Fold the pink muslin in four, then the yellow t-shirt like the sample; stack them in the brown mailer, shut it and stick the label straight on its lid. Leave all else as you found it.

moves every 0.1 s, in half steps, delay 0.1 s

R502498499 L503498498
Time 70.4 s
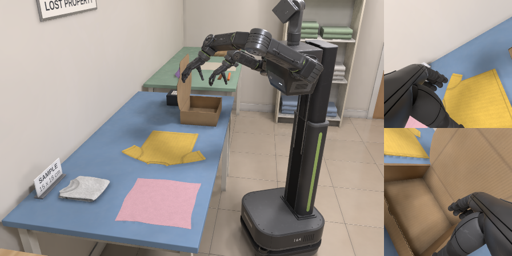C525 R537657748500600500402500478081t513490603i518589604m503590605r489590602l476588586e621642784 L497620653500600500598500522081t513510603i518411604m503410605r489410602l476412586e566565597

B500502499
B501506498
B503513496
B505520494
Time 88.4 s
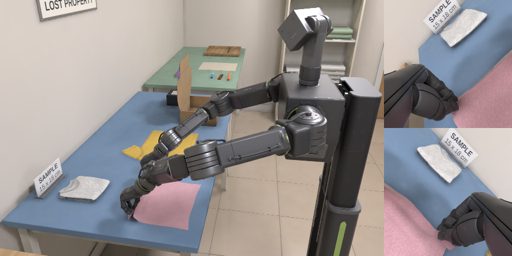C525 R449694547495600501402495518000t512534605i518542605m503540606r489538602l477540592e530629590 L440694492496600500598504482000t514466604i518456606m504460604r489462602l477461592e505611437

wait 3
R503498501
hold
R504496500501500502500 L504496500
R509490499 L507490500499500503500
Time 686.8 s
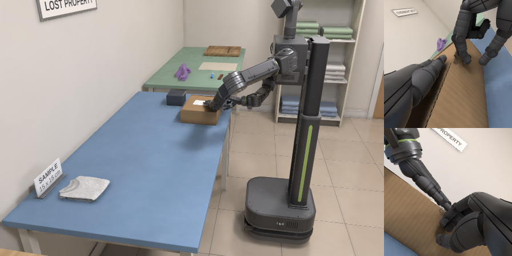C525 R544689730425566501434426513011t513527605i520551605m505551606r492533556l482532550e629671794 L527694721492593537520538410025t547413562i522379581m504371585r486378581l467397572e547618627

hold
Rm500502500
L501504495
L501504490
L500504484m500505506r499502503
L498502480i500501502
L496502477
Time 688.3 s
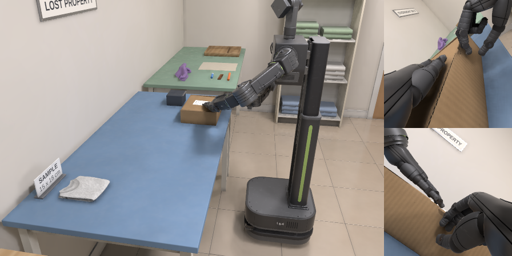C525 R544689730425566501434426513011t513527605i520551605m506552605r492533556l482532550e628671794 L525694712492593537520538409024t547413562i523381582m504372586r485380583l467397572e558628615

L496502477i500499500r499501501
L496502481
Rm499501500 L498502485
Lm499503503
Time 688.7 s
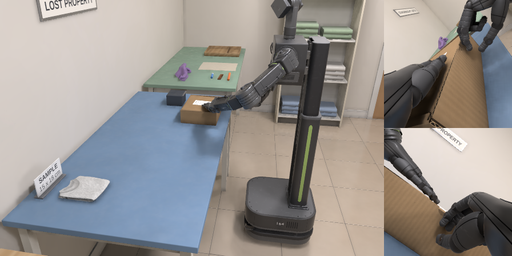C525 R544689730425566501434426513011t513527605i520551605m506552605r492533556l482532550e629671794 L524694708492593537520537409025t547413562i523379581m504372586r485379582l467397572e561630612

Lr500500501
Rm500501501 Li500500499
Lr501501500
Lr501503503
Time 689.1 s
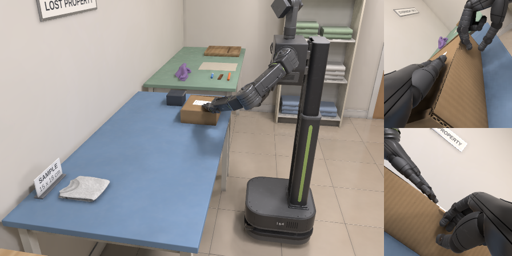C525 R544689730425566501434426513011t513527605i520551605m505552605r492533556l482532550e629671794 L524694708492593536520537409025t547413562i523380581m503372586r485378582l467397572e562630612

L498500501r501504504
Rm501500500 L490494503r500500499
L481490507i500500501r500499497
L468488512r499498496
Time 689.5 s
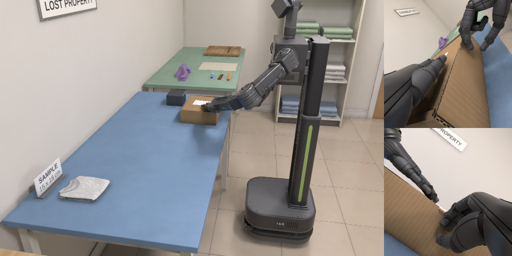C525 R544689730425566501434426513011t513527605i520551605m505552606r492533556l482532550e629671794 L523693708492593537520537409024t547413562i523379581m503373588r486381585l467397572e562630612

L459488517r499498496
Rm499500500 L455490522m500498499
L455494522i500500499m501497497
L453498523
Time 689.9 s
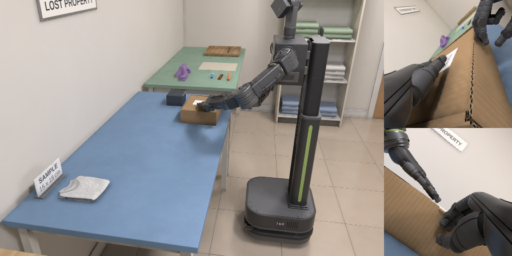C525 R544689730425566501434426513011t513527605i520551605m505551605r492533556l482532550e629671794 L516692711493593536520537409024t547413562i523379582m503373588r485381585l467397572e559631615

L457502521i499500500
L462508518m500501500
L472512512m500501500r500501500
L484510507m500497496r500498497
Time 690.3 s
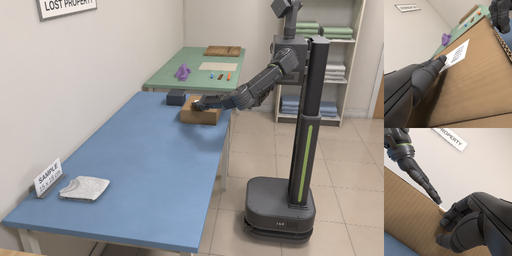C525 R544689730425566501434426513011t513527605i520551605m505551605r492533556l482532550e629671794 L508692715493593536520537409024t547413562i522379581m504374589r485381585l467397572e556634622

Lm499497496
Lm498497496r499497496
Lm498498496r499498496
hold
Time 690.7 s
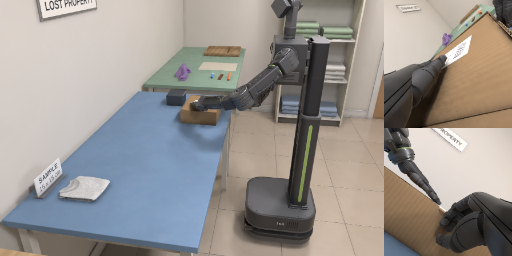C525 R544689730425566501434426513011t513527605i520551605m505551605r492533556l482532550e629671794 L507693715492593537520538410025t547413562i522380582m505372587r486380584l467397572e556636624

L502502499m498499497r499498496
L506502499m498499497r499498496
L510502497m499499497r499499496
L514502496m499499497
L518502494i501499499m500501498r500500499
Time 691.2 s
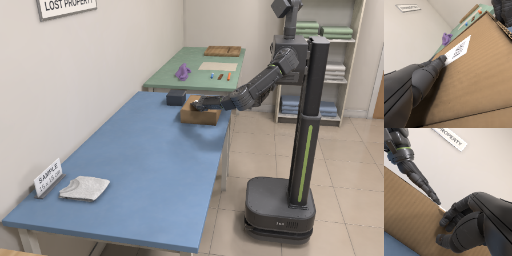C525 R544689730425566501434426513011t513527605i520551605m505551605r492533556l482532550e629671794 L507694715492593536520537409026t547413562i522379582m503370585r485378581l467397572e556636623

Rm501500500 L522502494m500501499r500501502
L525502495500500500500i501499499m501500502
L526502494m501500503r500501501
L526502494r501501501
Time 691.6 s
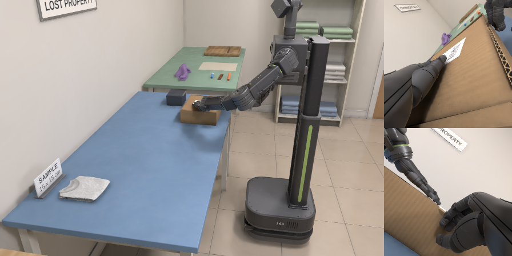C525 R544689730425566501434426513011t513527605i520551605m506551605r492533556l482532550e629671794 L510694714492593536521537409026t547413562i523378580m503370583r485378581l467397572e557635621

L525502495
L525502495m501503503r501500501
L525502495m501504504
L526502494m501503503r501501502
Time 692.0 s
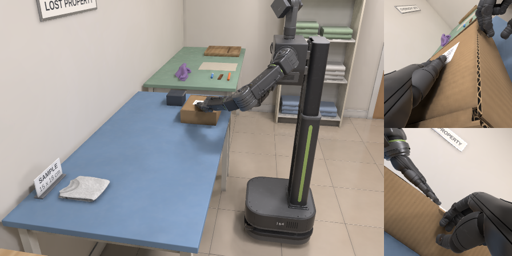C525 R544689730425566501434426513011t513527605i520551605m506551605r492533556l482532550e629671794 L514694713492593537521538410027t547413562i523378580m503369584r485377580l467397572e559634618

L526502494r500502503
L524504493r500503503
L524502493m502503504
L523502496m502504504r501503503
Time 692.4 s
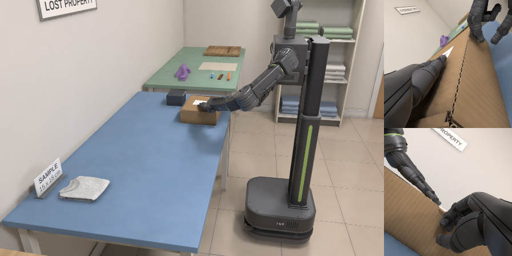C525 R544689730425566501434426513011t513527605i520551605m506551605r492533556l482532550e629671794 L519694712492593537521538410027t547413562i523378579m503370584r485377580l467397572e560634616

L519502496
L514504496m502504504
Lr501503504
hold
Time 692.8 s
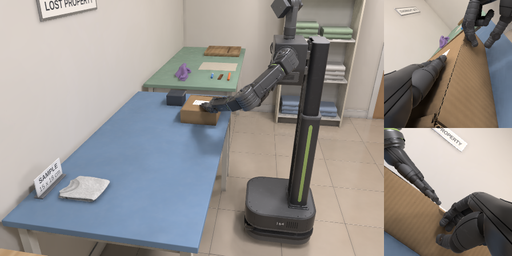C525 R544689730425566501434426513011t513527605i520551605m506551605r492533556l482532550e629671794 L521695711491593537521538410026t547413562i523378579m503370584r485377581l467397572e561633614

Lm502504505
Lr502503503
hold
R504498500t500497500i500503500m499503500 L503500501m502505506r502503504
R512494500t500491500i500509500m499509500 L503492501r502504505
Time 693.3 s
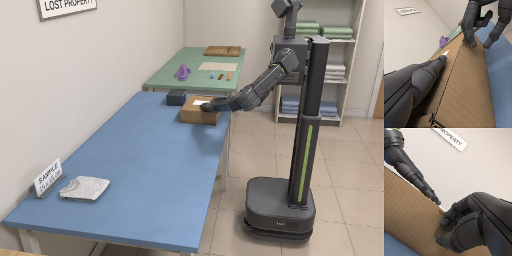C525 R544689730425566501434426513011t513527605i520551605m506551605r492533556l482532550e629671794 L522695710492592537521538410026t547413562i523378579m503370584r485377581l467397572e561633614

R523490500t500486500i500514500m500514500e523502500 L502480499m502506506
R533484504t500483500i500517500m500517500e539502500 L502468496
R536478509t500482500i500517500m500517500 L501458495m501503503r500502501
R527470519500494500500t500482500i500517500m500517500 L501450490497498499500m499498498r499498498
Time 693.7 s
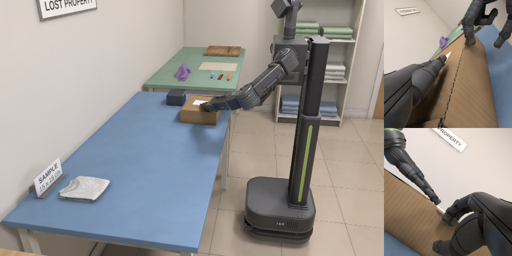C525 R547688730425567501434426513038t513514605i520565605m505565605r492533556l482532550e632671794 L522692710492593537521537410024t547413562i523378579m505375589r487381585l467397572e561630613

R516464530501488497500t500482499i500514500m500517500 L501448483495494499500m499496496r499497497
R508458544502482496500t500487498i500510499m500513499 L502450476492492498500m499496496r499498497e496440477
R505454555502480496500i500505500 L504452467492492498500m499498498e504446475
R505452562501480497500i500505499m500503500 L507456461492492498500e516454467
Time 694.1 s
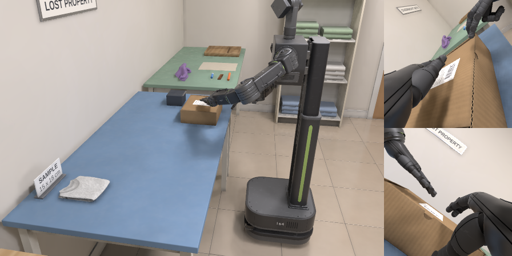C525 R551682735427568497432427509081t513492604i520585605m505586605r492533556l482532550e635667801 L522683707491594534523535409025t547413562i523378579m504372586r486379583l467397572e559622610

R503450568501480497500 L508460455491492496500e523464465
R502454571501480497500 L507464454491492496500e526472469
R502456571502480496500 L506468455491492496500e525474471
R502462571502482496500i500501500 L507474456493494497500
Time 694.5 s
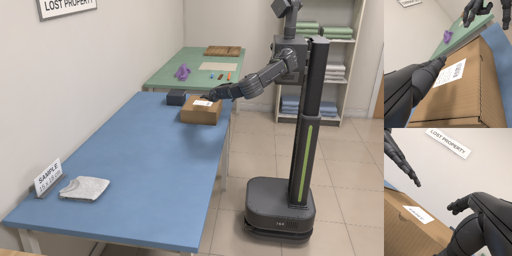C525 R551674746429569488430428499081t513490603i520588605m505590605r492533556l482532550e636654818 L523676699491596528529530409026t547413562i523378579m504371586r485379582l467397572e563614604

R501464569501484497500 L508476458493494497500
R501466569501486497500 L507478456493494497500
R503468568501486497500 L507478456495494499500
R503470568501486497500 L507480456495494499500
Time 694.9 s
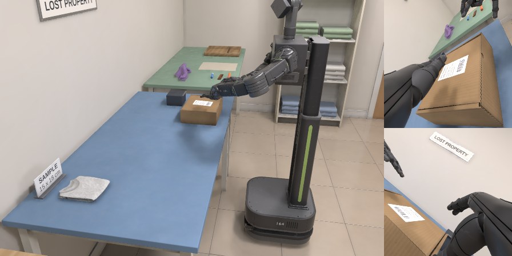C525 R551667758432571481429430491081t513490603i520589604m505590605r492533556l482532550e638637831 L523672691492597524533525409026t547413562i523378579m504371586r485379582l467397572e568611599

R501472569501486497500 L505480457495494499500
R501474572503486498500 L505482457493494497500
R499476573503486498500 L505484457495494499500
R499478573501486497500 L507486456495496499500
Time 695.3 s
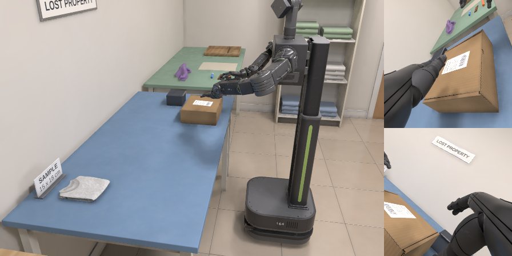C525 R551662771436573476429432484081t513490603i520589604m505590605r492533556l482532550e641617838 L524669684492598520537522409026t547413562i523378579m504371586r485379582l467397572e574608594

R500480570501488497500 L507488456495496499500
R500484563501490497500 L507492461493496497500
R499486554501490497500 L506494466496496498500
R500490544 L504496475496496498500
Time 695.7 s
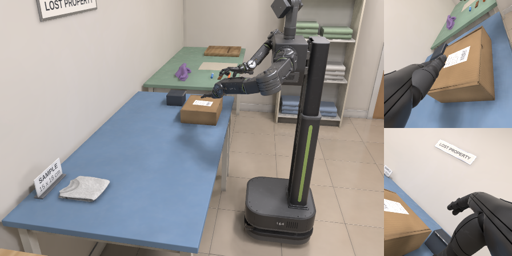C525 R551659783439574471429433478081t513490603i520589604m505590605r492533556l482532550e643602839 L525667676492598517539518410026t547413562i523378579m504371586r485379582l467397572e579606591

R502494534502494499500 L502498480
hold
R502498508500498500500
hold
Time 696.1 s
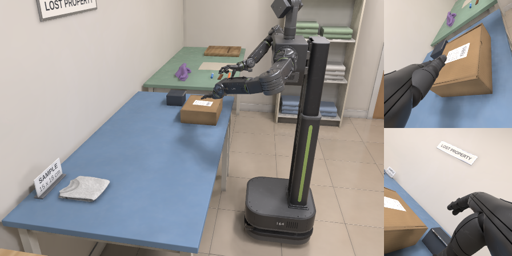C525 R551658789441575470430434474081t513490603i520589604m505590605r492533556l482532550e644596839 L525666672493599515541517410026t547413562i523378579m504371586r485379582l467397572e582606590

hold
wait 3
R501498497
hold
hold
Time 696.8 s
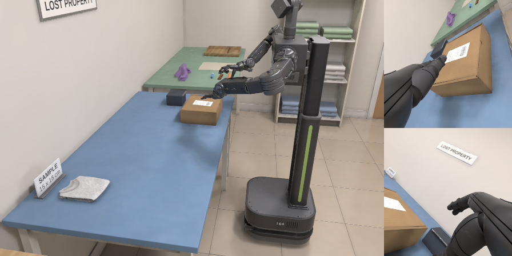C525 R551658789441575469430434475081t513490603i520589604m505590605r492533556l482532550e644596839 L525666672493599515541516410026t547413562i523378579m504371586r485379582l467397572e582606590

hold
hold
hold
hold
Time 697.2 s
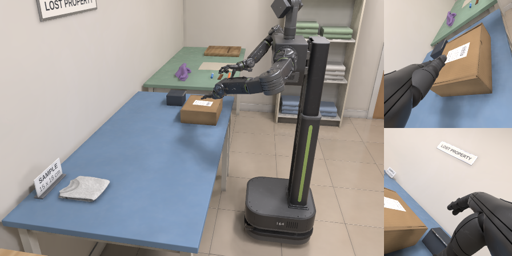C525 R551658789441575469430434475081t513490603i520589604m505590605r492533556l482532550e644596839 L525666672493599515541516410026t547413562i523378579m504371586r485379582l467397572e582606590

hold
hold
hold
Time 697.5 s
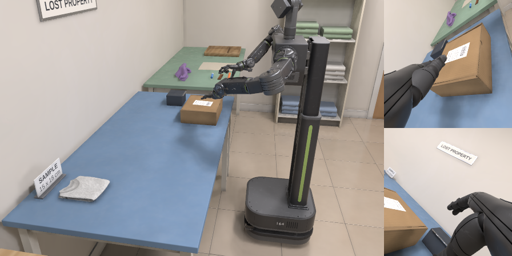C525 R551658789441575469430434475081t513490603i520589604m505590605r492533556l482532550e644596839 L525666672493599515541516410026t547413562i523378579m504371586r485379582l467397572e582606590

hold
hold
hold
hold
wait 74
done
